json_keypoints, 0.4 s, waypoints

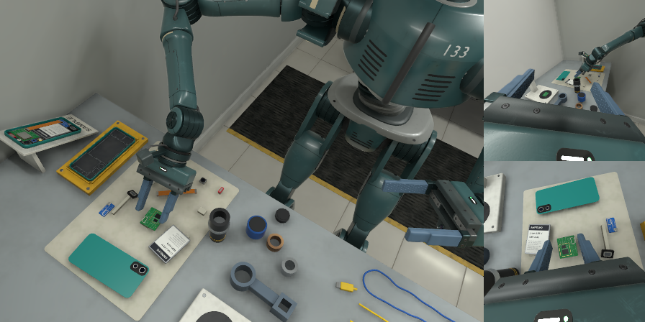R 553 -313 46, 66 6 -75, 9 -100 0, 50. L 402 102 277, 49 -87 -7, -83 -44 -36, 110. Base. Camera 808 -13 773, -54 -24 -81, -53 84 11
{"right": {"points": [473.4, -319.5, 135.6, 549.7, -277.9, 45.7, 555.6, -347.5, 45.7]}, "left": {"points": [343.6, 206.8, 285.2, 348.8, 74.1, 253.5, 456.0, 130.9, 300.0]}, "base": [0.0, 0.0, 0.000]}

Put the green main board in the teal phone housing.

{"right": {"points": [473.2, -319.1, 116.0, 549.5, -277.5, 26.2, 555.4, -347.1, 26.2]}, "left": {"points": [343.7, 206.8, 285.1, 348.8, 74.2, 253.4, 456.1, 130.9, 299.9]}, "base": [-0.1, -0.2, 0.000]}
